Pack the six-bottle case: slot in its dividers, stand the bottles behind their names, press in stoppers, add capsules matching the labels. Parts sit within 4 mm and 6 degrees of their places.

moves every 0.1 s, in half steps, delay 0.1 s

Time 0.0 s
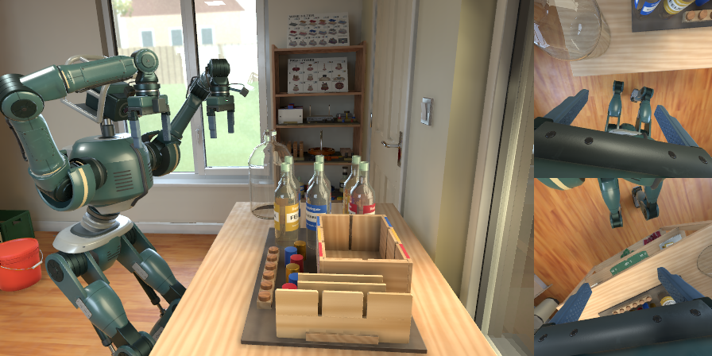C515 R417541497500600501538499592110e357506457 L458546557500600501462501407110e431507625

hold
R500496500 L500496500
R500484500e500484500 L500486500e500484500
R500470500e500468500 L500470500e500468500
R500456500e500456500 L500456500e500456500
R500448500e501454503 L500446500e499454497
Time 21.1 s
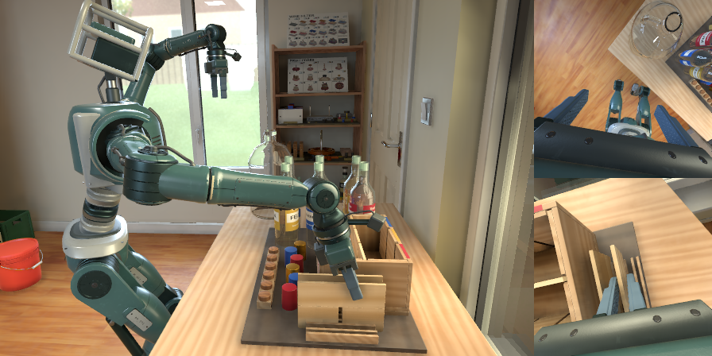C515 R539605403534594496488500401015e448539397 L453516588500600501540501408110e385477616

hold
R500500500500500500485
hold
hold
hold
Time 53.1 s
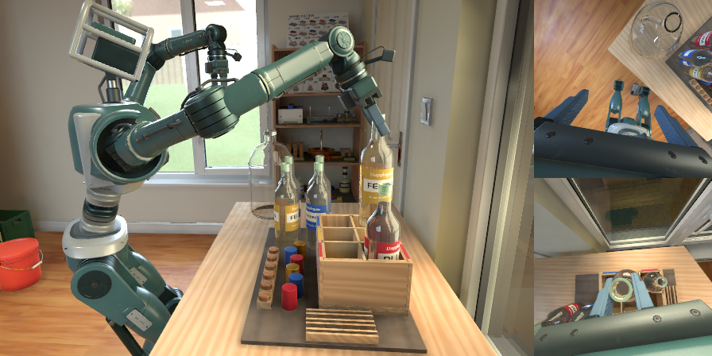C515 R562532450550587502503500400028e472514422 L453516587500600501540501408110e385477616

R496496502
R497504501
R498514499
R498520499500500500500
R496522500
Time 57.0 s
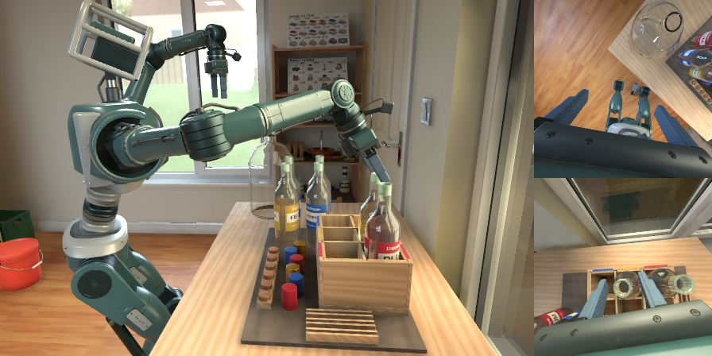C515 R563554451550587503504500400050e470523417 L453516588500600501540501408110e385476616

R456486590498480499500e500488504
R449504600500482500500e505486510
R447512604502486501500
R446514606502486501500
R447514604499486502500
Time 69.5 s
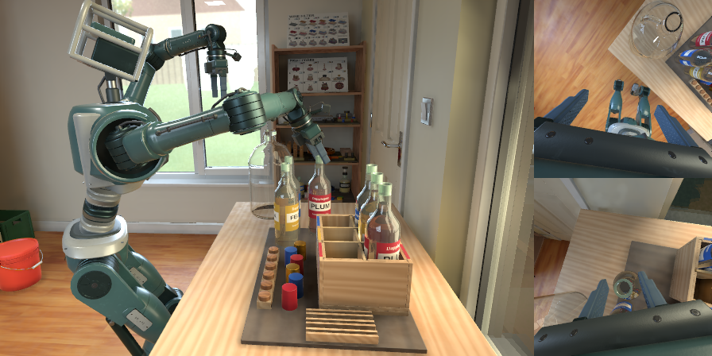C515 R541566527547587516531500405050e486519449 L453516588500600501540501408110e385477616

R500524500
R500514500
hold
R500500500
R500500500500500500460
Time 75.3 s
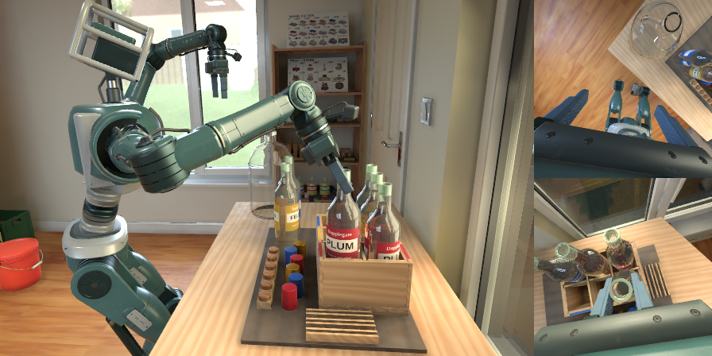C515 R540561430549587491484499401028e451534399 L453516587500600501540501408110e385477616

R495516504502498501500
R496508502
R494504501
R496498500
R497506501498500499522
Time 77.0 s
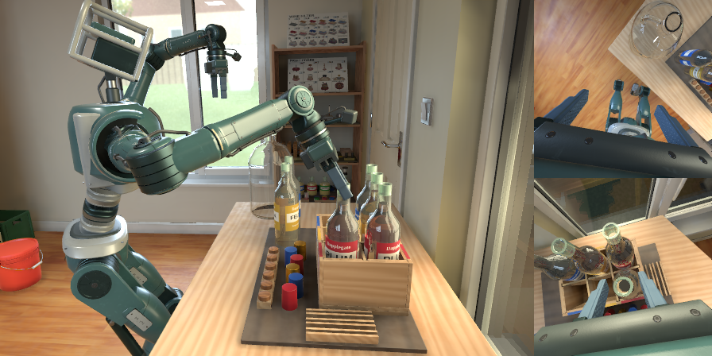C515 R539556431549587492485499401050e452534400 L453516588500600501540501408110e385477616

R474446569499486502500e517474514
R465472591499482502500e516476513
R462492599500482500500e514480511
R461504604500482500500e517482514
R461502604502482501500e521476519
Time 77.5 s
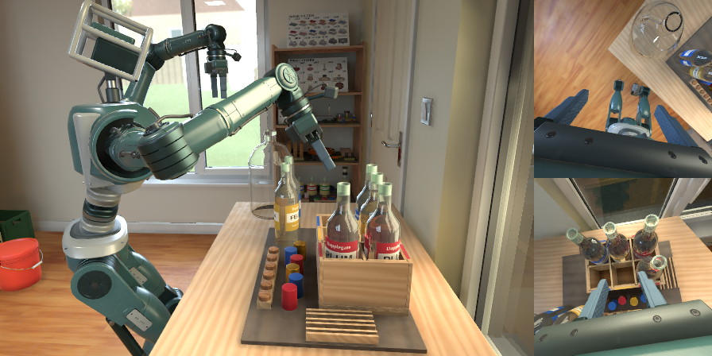C515 R531549454550587499500499400050e456528403 L453516588500600501540501408110e385476616

R460504603502480501500
R460504603502480501500
R461502604500480500500
R460502605500480500500
R460504603500482500500
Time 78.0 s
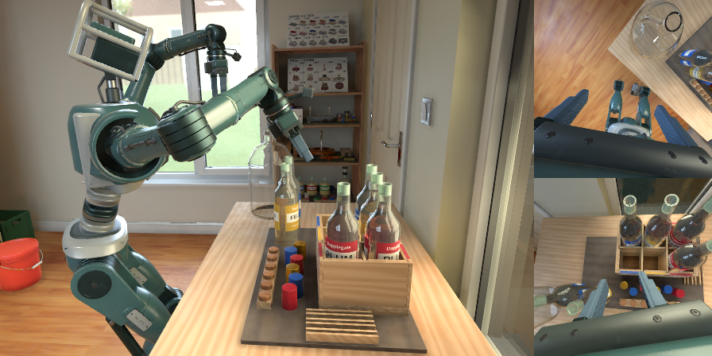C515 R521550481549587508517499401050e464521411 L453516588500600501540501408110e385477616

R461508601502482501500e534468546
R463514593503482499500e530470546
R469518580503484499500
R478524555500490500500
R489522528500494500500
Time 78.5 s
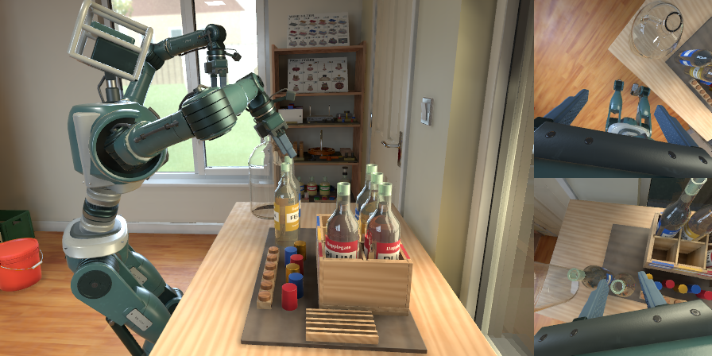C515 R513554504548586515530500405050e472515422 L453516588500600501540501408110e385476616

R496514509
hold
R500500500
hold
R500502500
R503508499
R506518499
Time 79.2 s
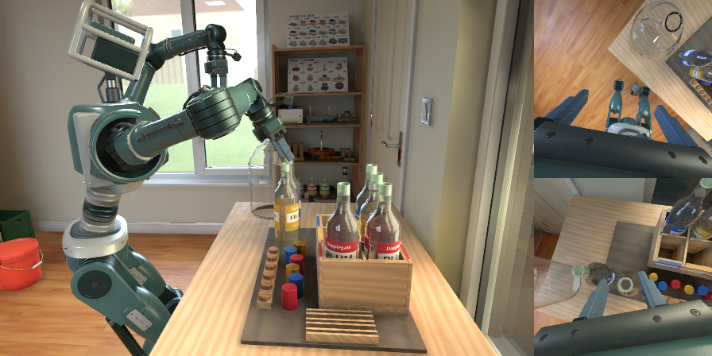C515 R512556505548586516532500405050e473516423 L453516588500600501540501408110e385476616

R506534499
R503548499
R500550500502500501500
R500542500
R500532500
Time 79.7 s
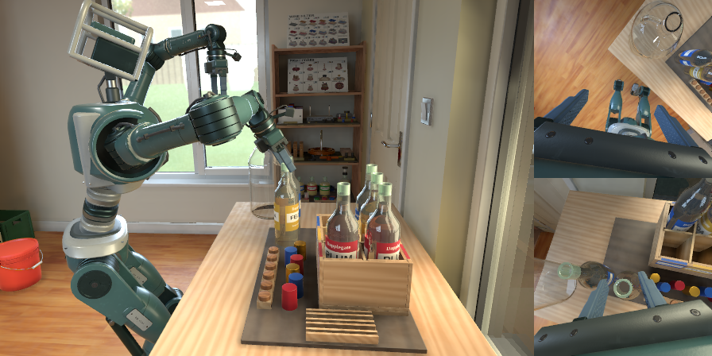C515 R513566505548587516531500405050e474520422 L453516588500600501540501408110e385476616

R498524499
R500512500
R500504500
hold
R500500500500500500460
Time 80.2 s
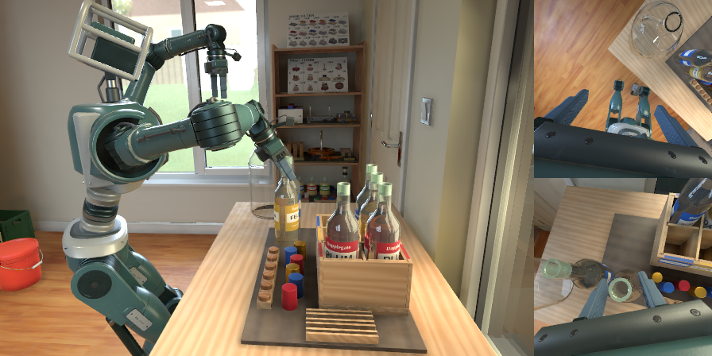C515 R513570505548586516531500405050e474521422 L453516588500600501540501408110e385476616

R500500500500500500460
R500502500500500500460
R500502500500500500461
R500500500
hold
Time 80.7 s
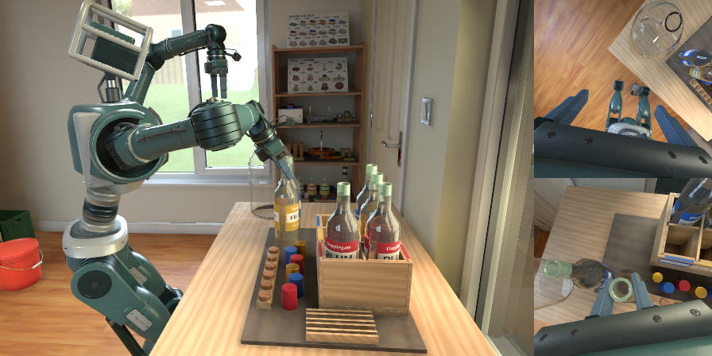C515 R513570505548586516532500405029e474521422 L453516588500600501540501408110e385476616

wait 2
R500492500
R500480500
R500458500e494478501
R500432500
R501404498500500496500
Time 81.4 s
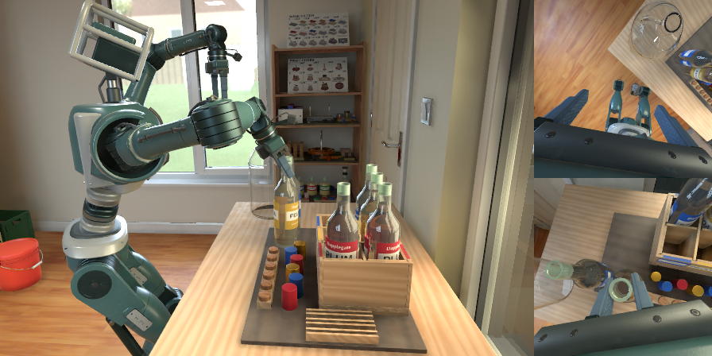C515 R513565505546587515531500405028e473518423 L453516588500600501540501408110e385476616

R502384494
R511376479500504496500
R518384464502506497500
R531404441502510497500e476486478
R542422425502512497500e475496472
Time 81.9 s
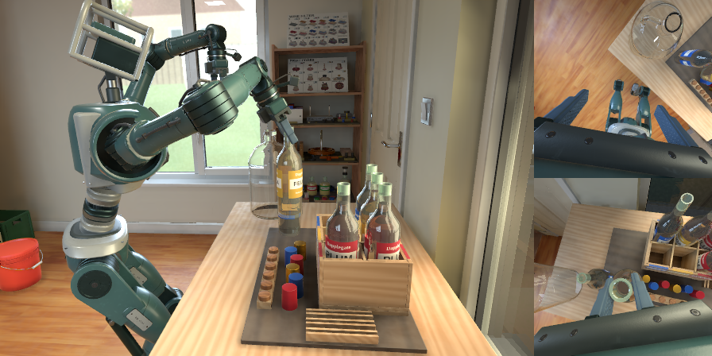C515 R517539497547587514528500404028e470512421 L453516588500600501540501408110e385476616

R549446410500514496500e474508466
R553466403499516497500e477516466
R554480399501516498500e479522467
R554486399501516498500e481522471
R550490404501516498500e481520474
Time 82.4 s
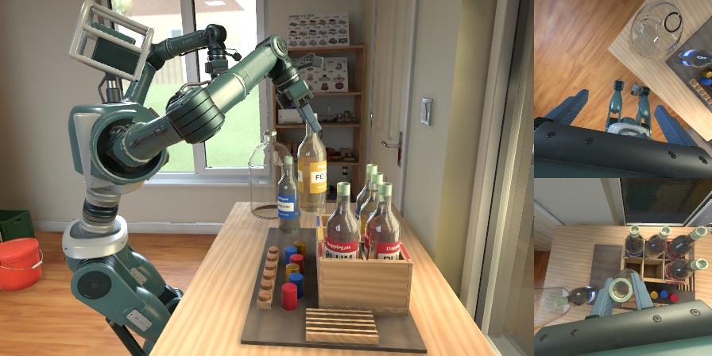C515 R531532472549587507515500401028e464517413 L453516588500600501540501408110e385477615

R548488412499514497500e488514482
R538488427501512498500e490506489
R529488445501510498500
R518488464
R509488479501502498500
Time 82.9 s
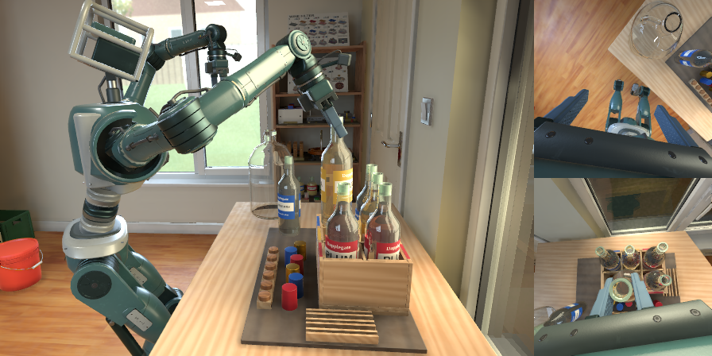C515 R542533453550587502505500400028e462519410 L453516587500600501540501408110e385477616

R500488493
R497488501500502500500
hold
R496490502499500497500
hold
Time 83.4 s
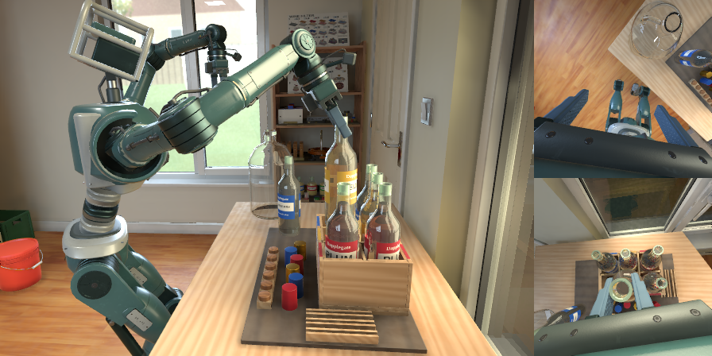C515 R542533452550587502504500400028e462519410 L453516588500600501540501408110e385477616

hold
R494488501
hold
R493486503
R492484505
hold
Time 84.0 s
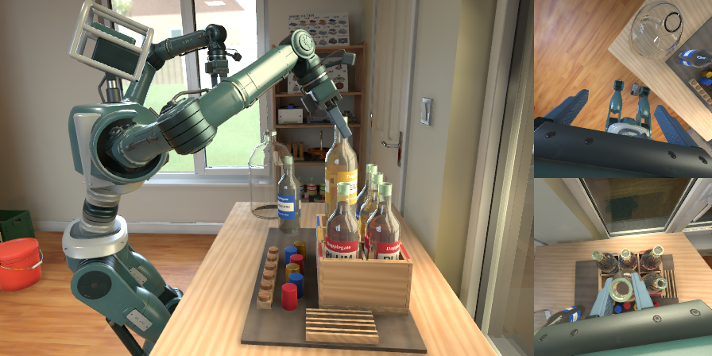C515 R542532452550587502504500400028e462519410 L453516587500600501540501408110e385477616

hold
hold
R496490500
R496496500
R497504498500500500500
R498516499499500502500
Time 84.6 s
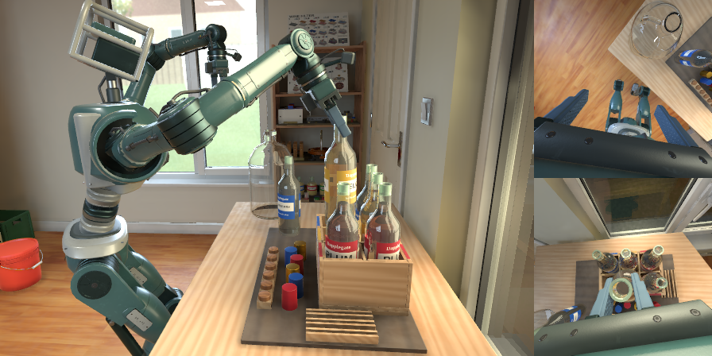C515 R542533452550587502504500400028e462520410 L453516588500600501540501408110e385477616

R498522499
R496524500
R496524500
R494530501
R494540501499500502500
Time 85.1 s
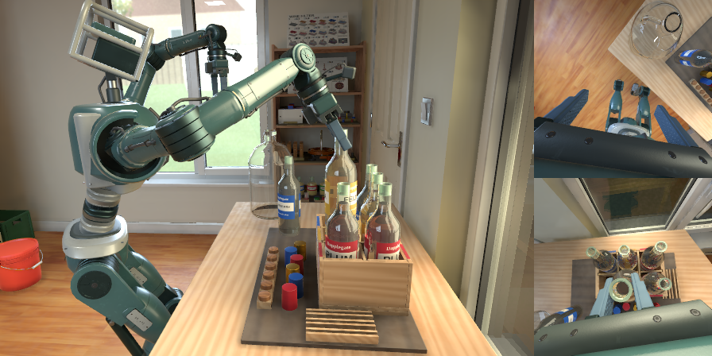C515 R542541452550587502504500400028e461523408 L453516587500600501540501408110e385477616

R494550501
R496556500
R494556501500500500500
R494552501
R494538501
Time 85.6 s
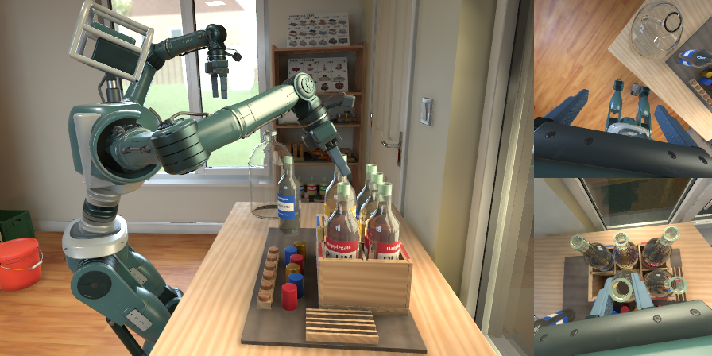C515 R542558452549587501504500400028e459529405 L453516587500600501540501408110e385477616

R494526501
R496512502
R494506501
R494500501
R497504501500500500522
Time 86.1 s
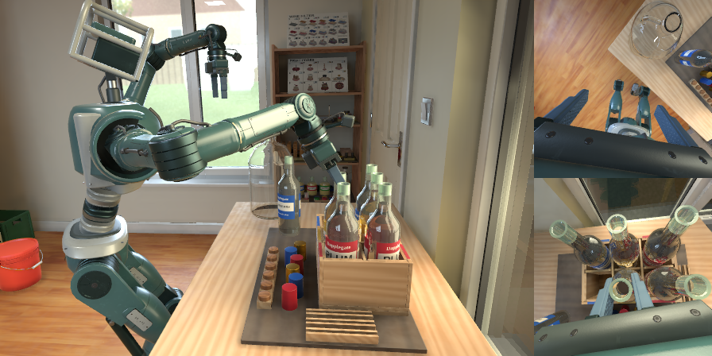C515 R542566452549587501504499400028e458531404 L453516588500600501540501408110e385477616

R499506502
R497508501
hold
hold
hold
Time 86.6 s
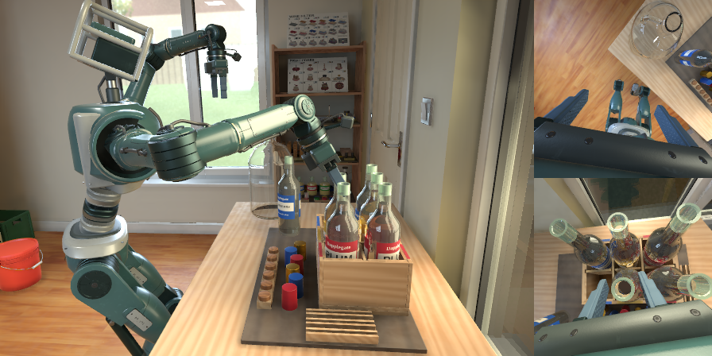C515 R542566452549587501504499400050e458531404 L453516588500600501540501408110e385477616

hold
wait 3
R501502498
R502504497
hold
hold
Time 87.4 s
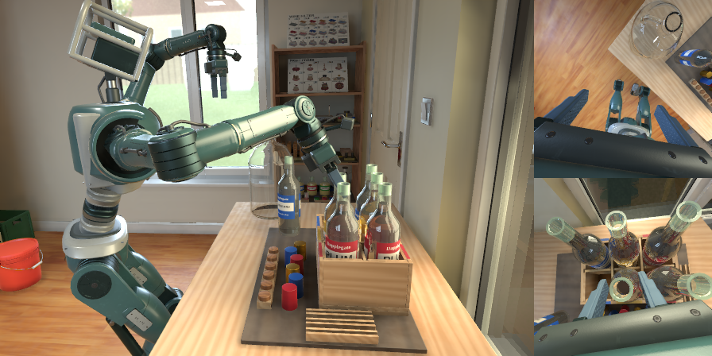C515 R542567451549587501504499400050e458531404 L453516588500600501540501408110e385477616

hold
R500486500
R500466500e501484503
R501436503500498500500
R499418509500494500500
R491430528500484500500
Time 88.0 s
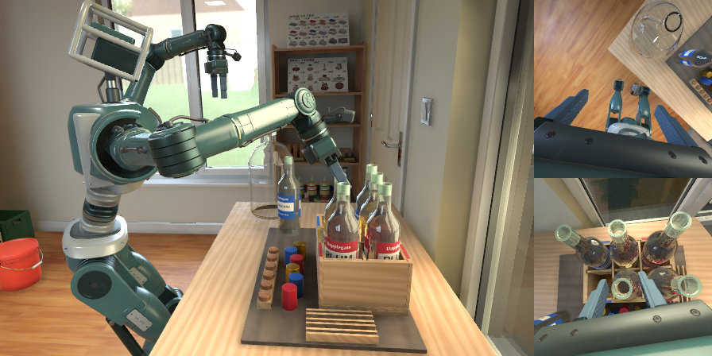C515 R542558452549587502505500400050e459527405 L453516588500600501540501408110e385477616

R482454550501472498500
R472482580501470498500
R465500601501476498500
R460510610500484500500
R460510610500492500500e531470537
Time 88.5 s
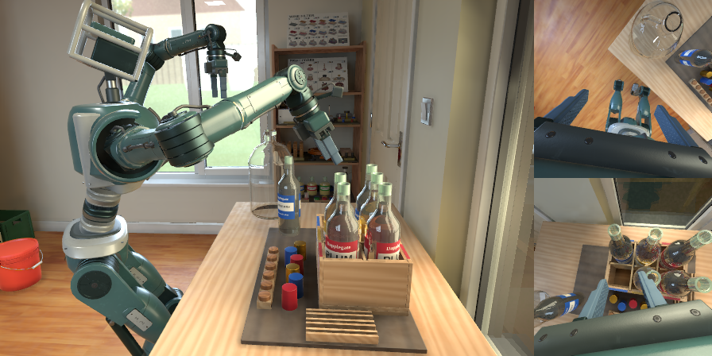C515 R536550470548587513525500403050e464524410 L453516588500600501540501408110e385477616

R462510606500496500500
R462510606500496500500
R461512608
R461512608502498501500
R461510608502498501500e536466573
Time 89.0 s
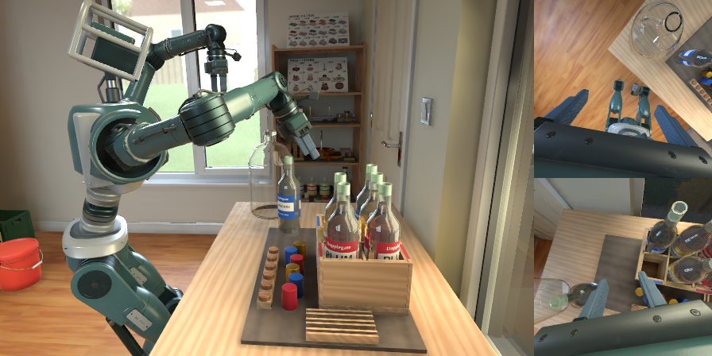C515 R526553499548587514529499404050e474516424 L453516588500600501540501408110e385477616

R462510606500496500500e533464578
R465508601
R469508592
R475508567502498501500
R484504542
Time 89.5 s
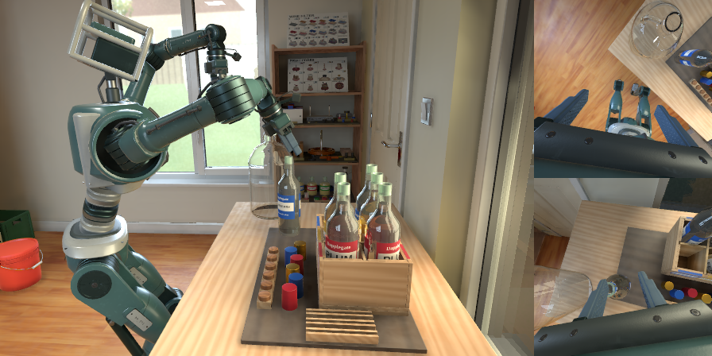C515 R517555525548587515531500405050e481509443 L453516588500600501540501408110e385477616

R492502519
R498500506
hold
hold
hold
R501508498
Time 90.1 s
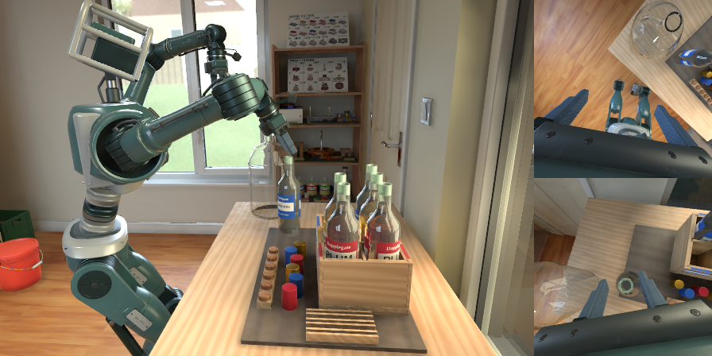C515 R516555529547587516531500405050e481509446 L453516588500600501540501408110e385477616

R504520498
R503538499
R501548498
R498548499
R500540500
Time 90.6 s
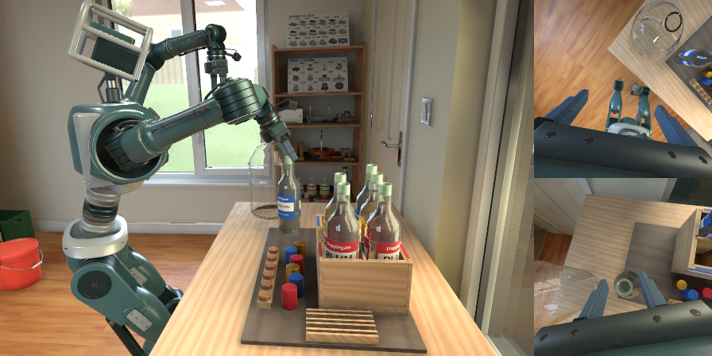C515 R516564528547587516531500405050e483513445 L453516588500600501540501408110e385477616

R500532500e502506504
R500526500
hold
R500504500
hold
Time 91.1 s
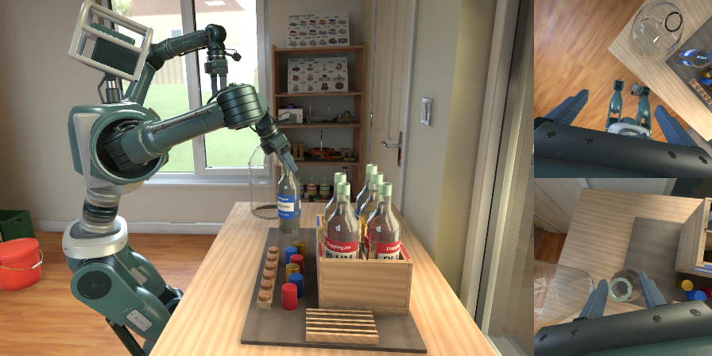C515 R517570528548586516531500405050e483514446 L453516588500600501540501408110e385477616

R500500500500500500460
R500500500500500500460
R500500500500500500460
R500500500500500500462
hold
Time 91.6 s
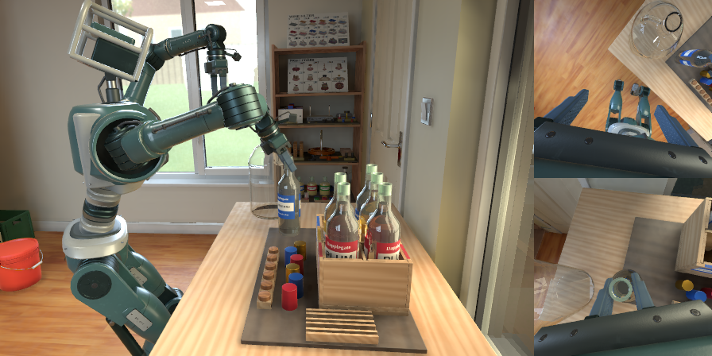C515 R517570529548586516532500405029e483514446 L453516588500600501540501408110e385477615

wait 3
R501492498
R501480498
R500458500
R500428500
R499398502
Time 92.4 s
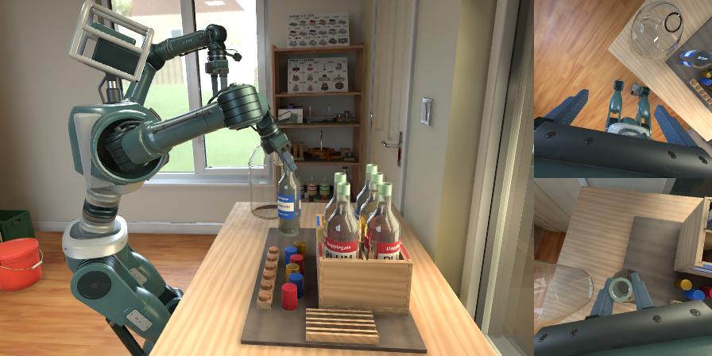C515 R517567528546587515531500405028e483512446 L453516588500600501540501408110e385477615

R500378493
R510374478500502496500e478458486
R519382460e476466475
R531404437500504496500e476482460
R540426421502504497500e476496449
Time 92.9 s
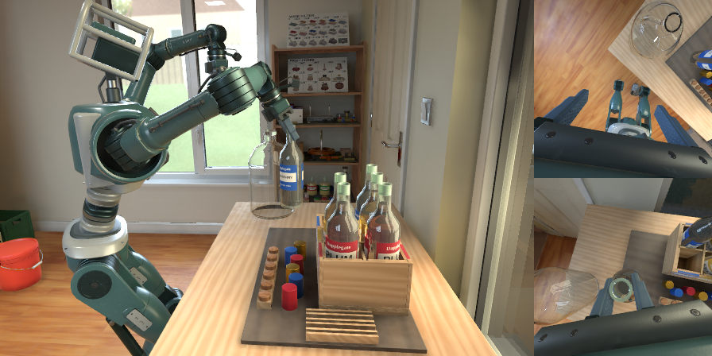C515 R520540522547587515531499405028e477505441 L453516588500600501540501408110e385477616

R547450406502506497500e477508440
R548468400501506498500e478518438
R551482395500506500500e479524441
R550486397501506498500e479524448
R548488400501506498500e478524453
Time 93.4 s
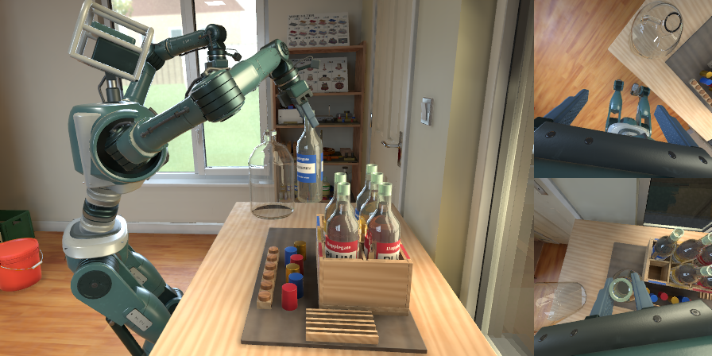C515 R533532496547587513526500403028e472510426 L453516588500600501540501408110e385477616

R543486408501504498500e482520462
R536486423501504498500e485516471
R528488439e489510481
R518490462501502498500e493506488
R508488477e498500496
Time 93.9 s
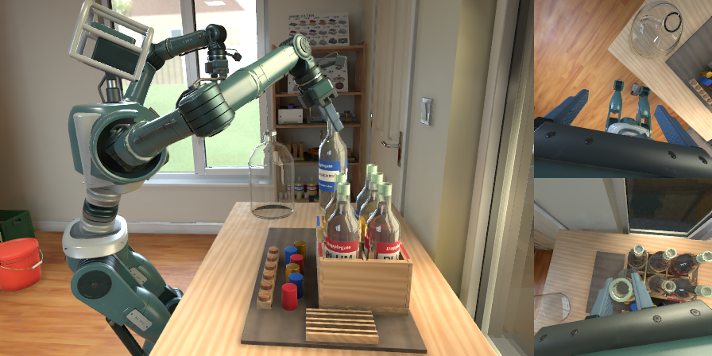C515 R544533475548587511522500403028e469514419 L453516588500600501540501408110e385477616

R500488493e498498499
Re498498499
hold
hold
R494488501
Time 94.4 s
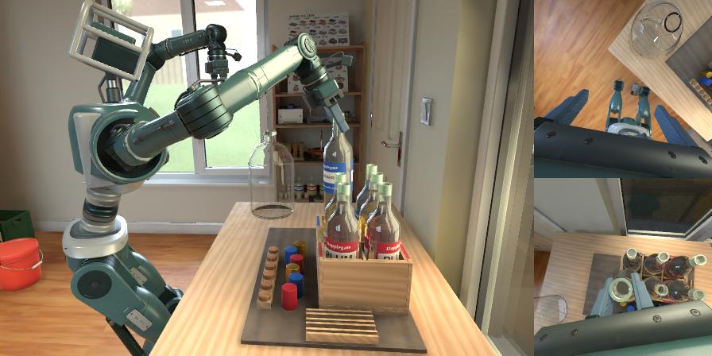C515 R545533473549587511522500402028e469514419 L453516588500600501540501408110e385476616

hold
R494486501
R493484503
hold
R493486503
hold
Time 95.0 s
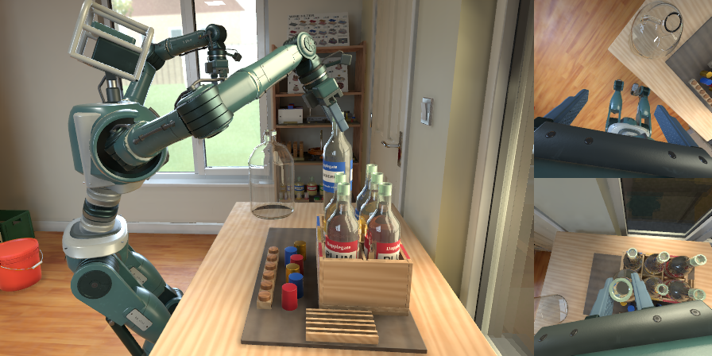C515 R544532474549587511522500402028e469514419 L453516588500600501540501408110e385476616

hold
R496496500
R497506498
R497516498499500502500
R497520498
R496524500
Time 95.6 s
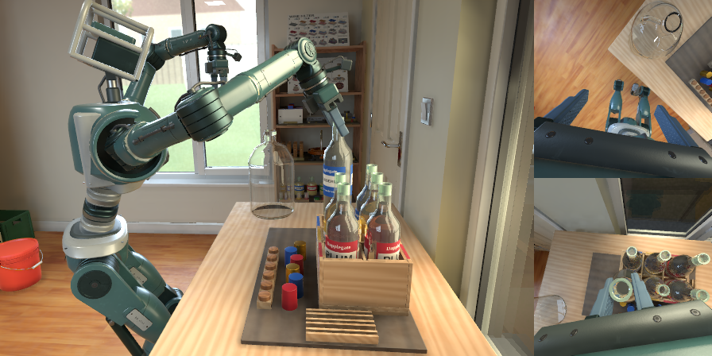C515 R545537473548587511522500402028e469516418 L453516587500600501540501408110e385476616

R496526500
R494530501
R493538500
R494548501
R496556500
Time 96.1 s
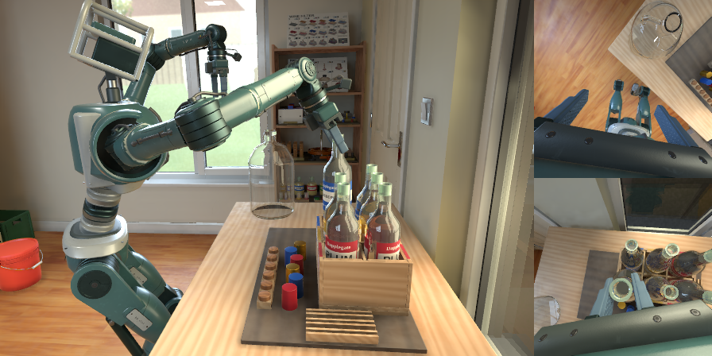C515 R545549473548587511522500402028e468521415 L453516588500600501540501408110e385476616

R496558500
R493552500e497512493
R494538501e498506496
R494524501e498506496
R496512500e502504501
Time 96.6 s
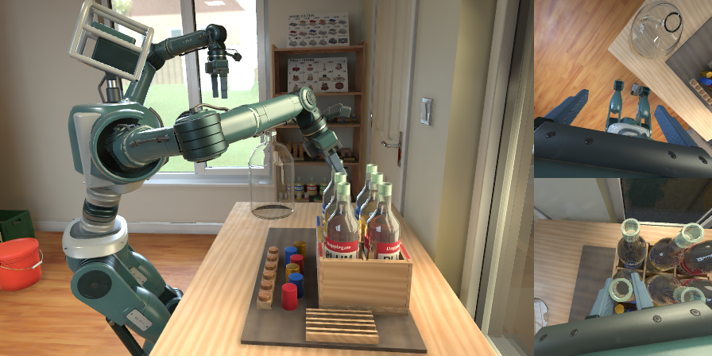C515 R545563473548587510522500402028e467525413 L453516588500600501540501408110e385477616

R496506500e500502500
R494500501500500500500
R496504502500500500522
R497506501
hold
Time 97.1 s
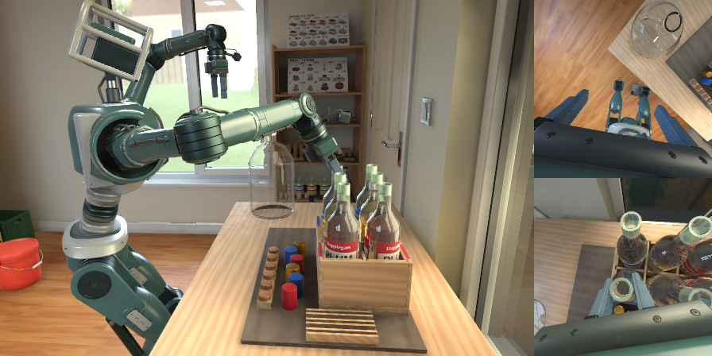C515 R545565474549587511522500402039e467525413 L453516588500600501540501408110e385477616

hold
hold
hold
hold
hold
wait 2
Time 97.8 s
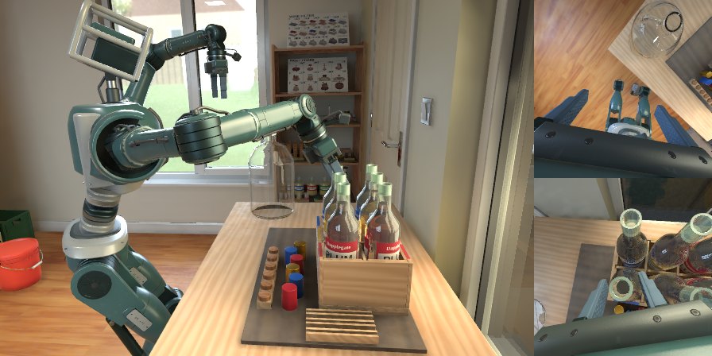C515 R544566473548587510522499402050e467526413 L453516588500600501540501408110e385477616

R501500498
R502502497
hold
R501502498
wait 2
R500486500
R499468502
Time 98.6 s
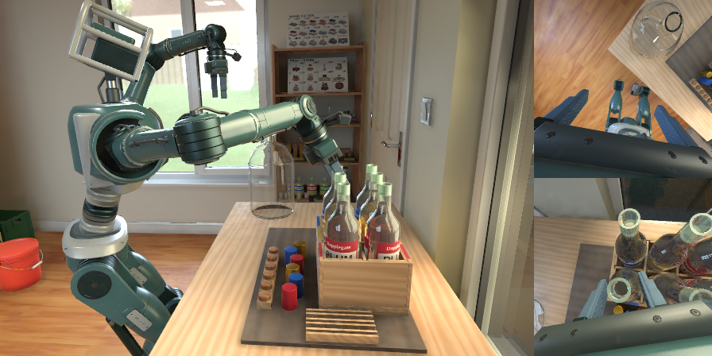C515 R545567473548587510522499402050e467526413 L453516588500600501540501408110e385477616

R496436502
R485416505500502500500
R454420513501506503500
R422442521498510506486
R403484525498514506500e487486491
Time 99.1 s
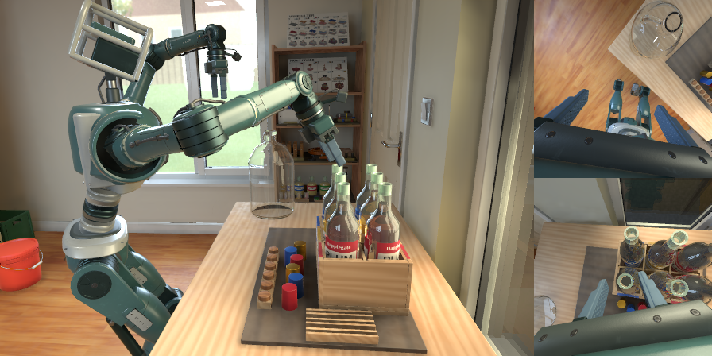C515 R538550475547588509519500402050e467521414 L453516588500600501540501408110e385477616

R400524526499516509500e487498487
R413564520501516510500e492510490
R433592516501516510500e497520491
R446608513500514507500e500524493
R455612511500512507500e504526498
